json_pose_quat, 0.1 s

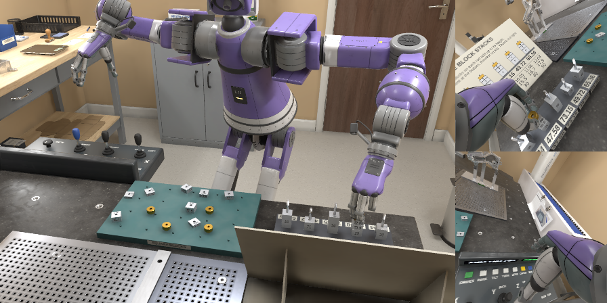R 350 -332 272, 0 0 -100, 95 -30 0, 96, tips 15 -12 123, 21 106 124, 4 106 125, -13 107 122. L 389 510 90, 0 0 -100, -100 4 0, 13, tips 15 -32 124, 24 -60 126, 5 -61 124, -10 -43 56. Camera 1225 640 695, -76 -44 -48, -50 87 -1
{"right": {"position": [0.350, -0.332, 0.272], "rotation": [0.001, 0.805, 0.593, 0.002], "gripper": 0.096, "thumb": [0.015, -0.012, 0.123], "index": [0.021, 0.106, 0.124], "middle": [0.004, 0.106, 0.125], "ring": [-0.013, 0.107, 0.122]}, "left": {"position": [0.389, 0.510, 0.090], "rotation": [0.002, -0.692, 0.721, 0.002], "gripper": 0.013, "thumb": [0.015, -0.032, 0.124], "index": [0.024, -0.060, 0.126], "middle": [0.005, -0.061, 0.124], "ring": [-0.010, -0.043, 0.056]}}

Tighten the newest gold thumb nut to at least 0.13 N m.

{"left": {"position": [0.390, 0.510, 0.089], "rotation": [0.002, -0.575, 0.818, 0.001], "gripper": 0.000, "thumb": [0.016, -0.047, 0.120], "index": [0.023, -0.054, 0.124], "middle": [0.006, -0.056, 0.123]}}
